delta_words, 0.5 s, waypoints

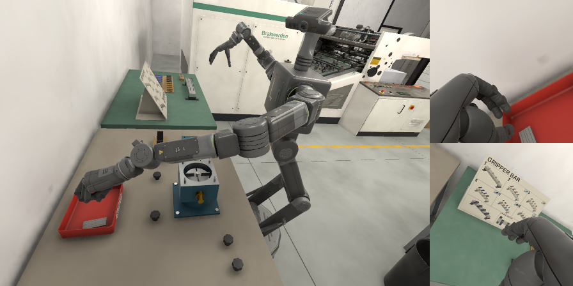R 70 275 1329, 0 100 0, -100 0 2, 96, tips 15 -12 123, 21 106 124, 4 106 125, -13 107 122, -28 104 102. L -306 529 438, -31 94 -11, 90 33 29, 15, tips 15 -32 125, 24 -62 126, 6 -62 125, -10 -40 66, -21 -39 60. Base. Camera 641, 7 54 84, 99 -13 0

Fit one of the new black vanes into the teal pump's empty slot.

R right 0 tipaway 0 L right 39 up 5 away 121 cw 33 tipright 14 close 1t500500500i500500500m500500500r500500500l500500500 B500500500
